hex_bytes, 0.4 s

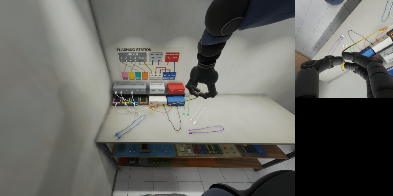R 273 325 414, 24 95 19, -65 0 76, 0, tips 0 -12 159, 15 4 160, -15 11 161. Base. Camera 760, 0 65 76, 100 0 0

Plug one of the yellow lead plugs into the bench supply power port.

7D582D7897E57E97CEFFF800800800800800800800800800800800800
